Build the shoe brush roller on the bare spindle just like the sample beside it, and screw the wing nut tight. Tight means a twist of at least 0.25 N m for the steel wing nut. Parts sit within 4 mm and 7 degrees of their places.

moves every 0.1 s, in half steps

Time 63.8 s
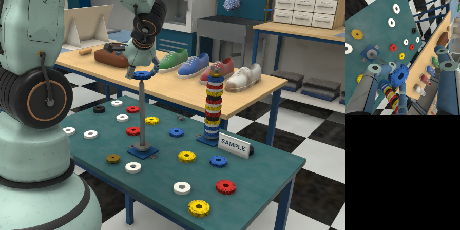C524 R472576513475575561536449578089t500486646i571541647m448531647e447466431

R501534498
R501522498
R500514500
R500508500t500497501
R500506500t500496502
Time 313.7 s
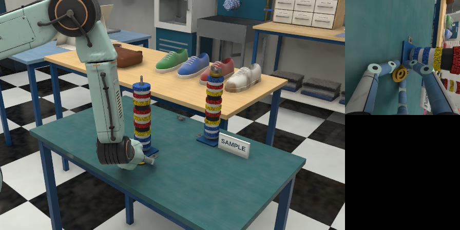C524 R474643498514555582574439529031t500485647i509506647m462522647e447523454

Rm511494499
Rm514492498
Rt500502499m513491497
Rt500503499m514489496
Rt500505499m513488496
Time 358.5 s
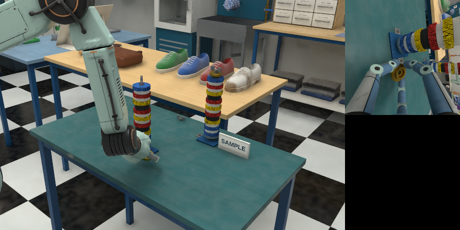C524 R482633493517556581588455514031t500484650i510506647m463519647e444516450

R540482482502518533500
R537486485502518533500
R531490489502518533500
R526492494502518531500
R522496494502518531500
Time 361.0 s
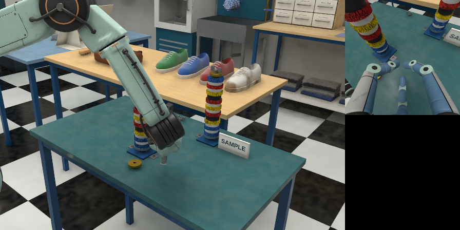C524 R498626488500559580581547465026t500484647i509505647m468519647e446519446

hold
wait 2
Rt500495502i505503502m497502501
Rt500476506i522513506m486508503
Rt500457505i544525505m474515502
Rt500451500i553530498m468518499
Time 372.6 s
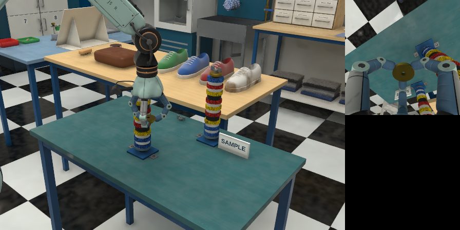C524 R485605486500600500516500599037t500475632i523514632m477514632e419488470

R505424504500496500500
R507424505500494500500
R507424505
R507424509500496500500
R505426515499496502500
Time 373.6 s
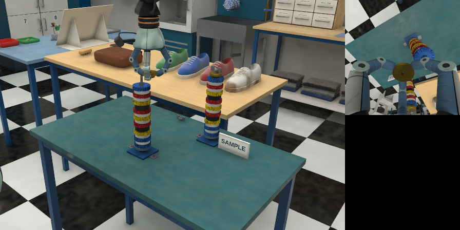C524 R485576502500600499510501600037t500475632i523514632m477514632e409481472

R490508565
R492508557
R494506547
R494504530
R497502518
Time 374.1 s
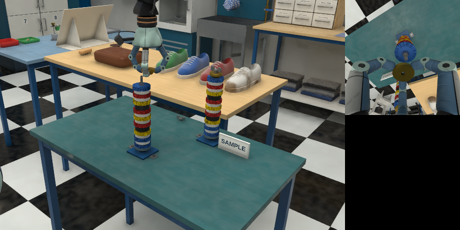C524 R483578514500600499510501600037t500475632i523514632m477514632e411484477

R498500510
hold
hold
R500500500
Ri492496497m508497497
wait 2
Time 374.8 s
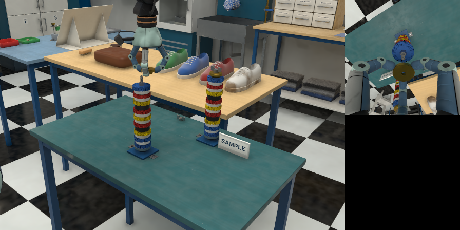C524 R483578516500600500510500600037t500475632i523514632m477514632e411484478

R496498498
R491498496
R489498495
R490498494
R490498494
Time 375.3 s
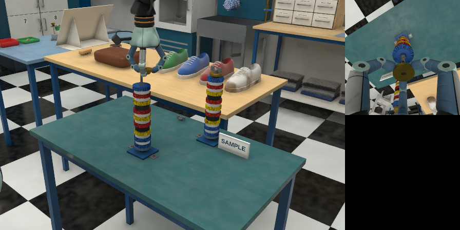C524 R481578515500600500510500600037t500475632i523514632m477515632e409483477

R491498496
R491498496t500505498i492496496m507495496
R489500495
R491504496
R494506498
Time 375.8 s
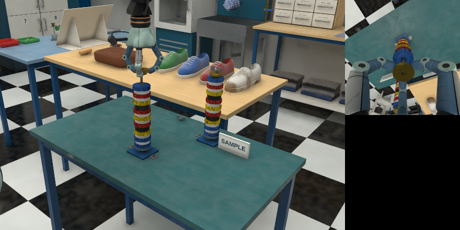C524 R478578514500600500510500600037t500475632i523514632m477514632e407481476

R496506498
R500506500
R500508500
R500510500
R500510500
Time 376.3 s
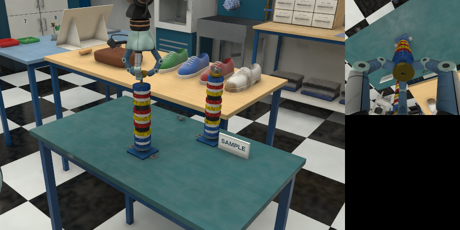C524 R478581513500600500510500600037t500475632i523514632m477514632e407482477

R500510500
R500510500
R500510500
R500510500
R500512500
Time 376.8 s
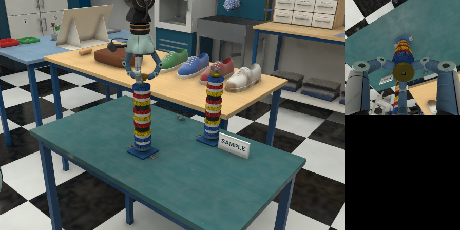C524 R478583513500600500510500600037t500475632i523514632m477514632e408482477

R500512500
R500510500
R500508500
R500510500
R500510500
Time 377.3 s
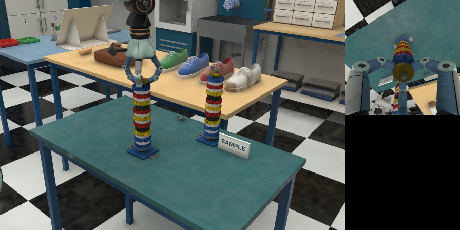C524 R478587513500600500510500600037t500475632i523514632m477514632e409483478

R500510500m508497496
R500512500
R500500500
hold
hold
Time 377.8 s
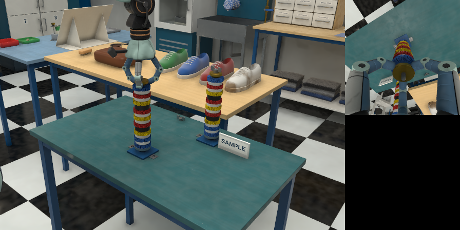C524 R478587513500600500510500600037t500475632i523514632m477514632e409483478

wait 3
Ri493496497m507497497
Rt500502499i497498499m503498499
Rt500499500i501500500m499500500
Rt500497500i502501500m498501500
Rt500495500i503502501m497502501
Ri503502502m497502502
Ri503502502m498502501
Ri503502502
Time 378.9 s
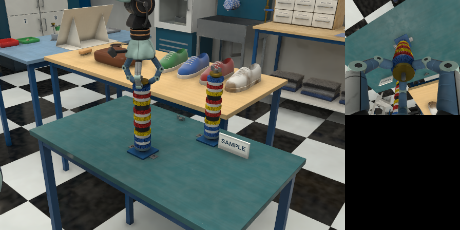C524 R478587513500600500510500600046t500469632i526516633m473517633e409483478

Ri503502502m498501501
hold
Ri503502503
hold
Ri504502503
hold
R500502500i504503502
R500490500m500500499
R500474500i504503502m501500499
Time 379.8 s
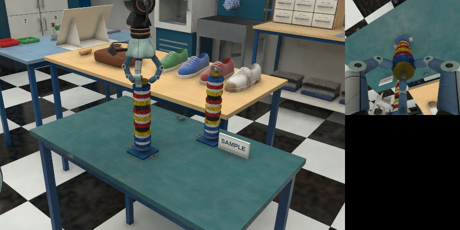C524 R478585513500600500510500600050t500469632i530519635m472517633e409483477

R505450504t500499501i500500499
R508434508i498498498m500500501
R510438508t500498502m499500501
R510450508t500499501
R508468508i500499500
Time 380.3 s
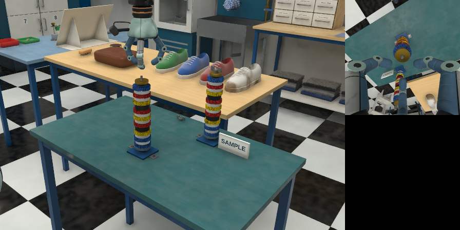C524 R480571515500600500510500600050t500468634i529517634m472517634e407481476

R505480504
R503490503
hold
hold
R500500500
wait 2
Rt500498502i502501502m498501502
Rt500487509i511506509m489506509
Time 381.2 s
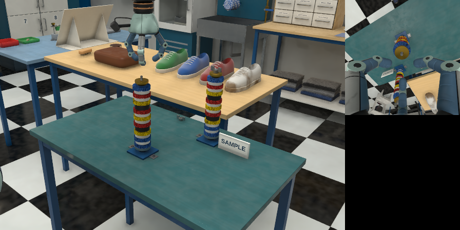C524 R481568516500600500510500600053t500466636i530517635m471518635e407481476

Rt500470514i526515514m473515514
Rt500459510i535520510m464520510
Rt500467503i530517503m470517503
Rt500481498
hold
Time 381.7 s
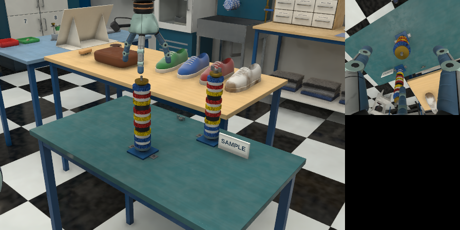C524 R481568516500600500510500600142t500420647i570540647m430540647e407481476

Rt500497499m498501499
hold
R501500503t500505500i495497500m505497500
R502502512500494500500t500513500i489494500m510494500
R505504524500488500500t500512500i490494500m510494500
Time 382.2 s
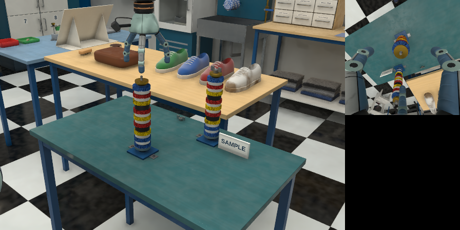C524 R481569517500600500508500600134t500425647i565537647m435538647e407482477

R508510542500480500500t500509500i491495500m509495500
R512516561500470500500t500506500i490495500m509494500
R512524570500466500500t500505500i490495500m510494500
R508530575500464500500t500505500i490495500m510494500
R502538574502462501500t500507500i490494500m510495500
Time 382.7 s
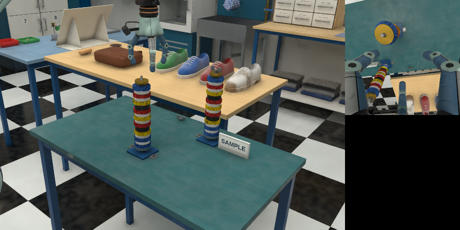C524 R484575535500600499477501597100t500438647i548528647m452528647e413490486

R497546575502462501500t500508500i490494500m510494500
R491556574501462498500t500508500i490494500m510494500
R484566571501462498500t500508500i490494500m510494500
R477574566501462498500t500508500i490494500m511494500
R475578561502462501500t500508500i495497500m505497500
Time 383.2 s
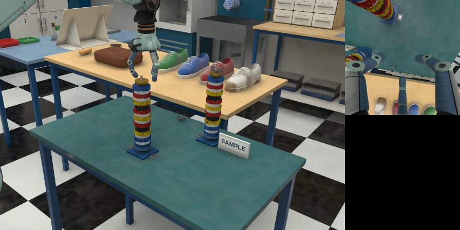C524 R480590552500600499447500585071t500450647i535520647m465520647e417502497

R471580555502464501500t500511500i495497500m505497500
R468582547501464498500t500512500
R467582543501462498500t500501499i498498499m503499499
R467580543500462500500t500507498i489493497m511494497
R471578540502464501500t500505500i499499500m501500500
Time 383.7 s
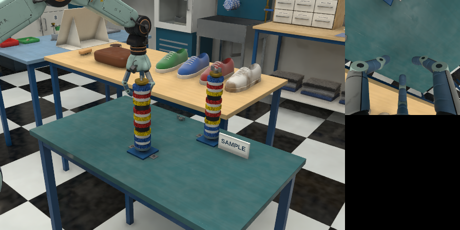C524 R472612565500600499421500561053t500461646i528516646m473516646e417514507

R473572534502468501500t500507499i493496498m506496498
R479556526500478500500t500502501i504503501m495502501
R486536518501488498500m496502501
R492518508
hold
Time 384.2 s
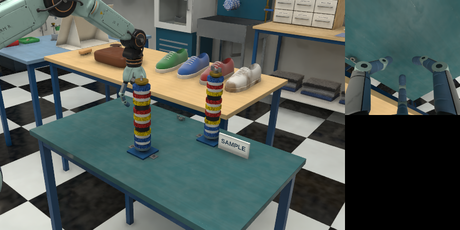C524 R467625571500600500411500546051t500466647i529517646m471516647e417521512

R500498500500500500500
hold
R500500500
hold
B503496500
B507490500
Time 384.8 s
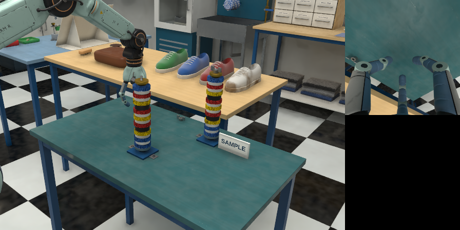C524 R467625571500600500411500546051t500466647i529517646m471517647e417521512

B513483500
B518476500
B521471500
B523468500
B524467500
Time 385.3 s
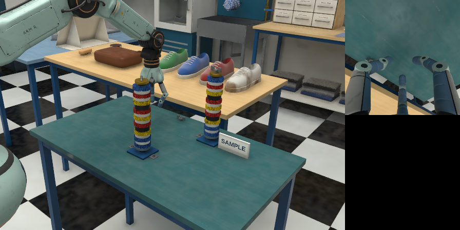C524 R483625570500600500411500546051t500466647i529517646m471517647e433521511

B524467500
B523469500
B520473500
B516478500
B511484500
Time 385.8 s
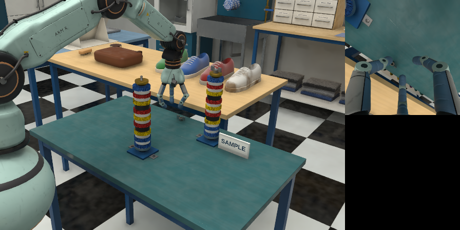C524 R504625568500600500411500546051t500466647i529517646m471517647e453521509

B506491500
hold
hold
hold
hold
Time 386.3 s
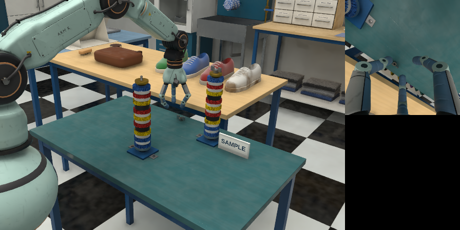C524 R505625568500600500411500546051t500466647i529517646m471517647e455521509

hold
hold
hold
R505506509
R513514521
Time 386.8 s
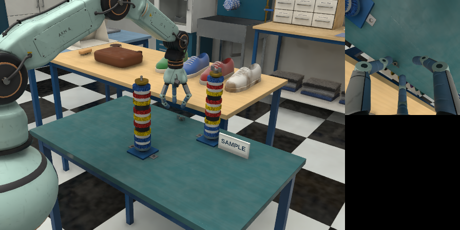C524 R506626569500600500411500546051t500466647i529517646m471517647e456522509

R525528534
R533536542
R528536533
R521528522
R514518512
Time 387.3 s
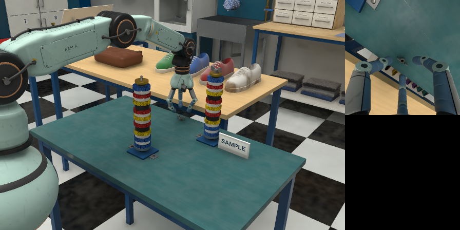C524 R513634577500600500411500546051t500466647i529517646m471517647e459543514

R510512506
R505506504
R503502503
hold
R500502500
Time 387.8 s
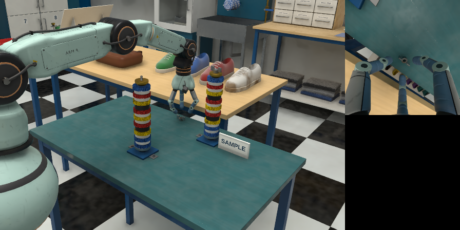C524 R514635578500600500411500546051t500466647i529517646m471517647e460548514

hold
hold
R500502500500494500500t500505500i496497500m504498500
R499504502500488500500
R497508503500480500500t500504500m504498500
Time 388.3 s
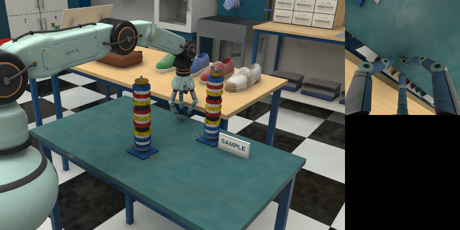C524 R514635578500600500409500540043t500471647i526515646m474515647e460548514

R496510505500472500500t500506498i494496498m507496498
R496512505500468500500t500501500i499500500m501500500
R498514504500470500500m500500501
R498522504500476500500m498501501
R499530502500484500500
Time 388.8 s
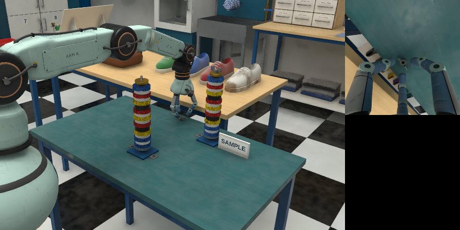C524 R513640579500600500401500516040t500473647i524514646m476514647e460553515

R499530502
R500526500
R500516500
R500506500
hold
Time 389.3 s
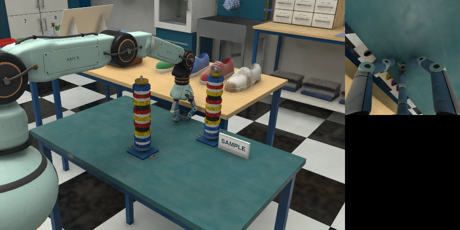C524 R513645579500600500401500515040t500472647i524514646m476514647e459557515

hold
Rt500506500i496497500m506497500
Rt500512500i490494500m511494500
Rt500512500i490494500m511494500
Rt500506500i490494500
Rt500505500i496497500m505497500
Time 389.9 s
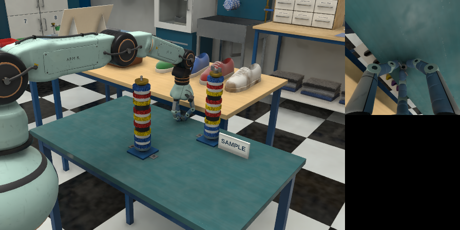C524 R513645579500600500401500515017t500484647i515509647m486508647e459557515

Rt500502499i498499499m503498499
Rt500506497i494497496m507496496
Rt500508495i489494493m511494493
Rt500506497i491495495m509496495
hold
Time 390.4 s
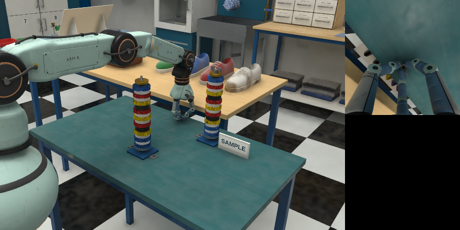C524 R513645579500600500401500515013t500487646i514508646m487507646e459557515

hold
hold
R500492500
R498482499
R496478494
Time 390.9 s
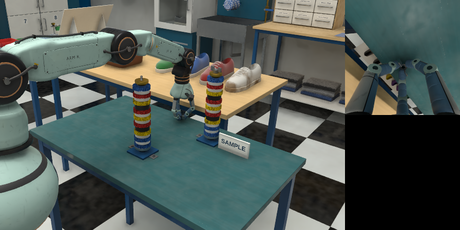C524 R513643579500600500401500515013t500486646i514508646m487507646e459555515

R491478490
R491484490
R492490492
hold
R499496497
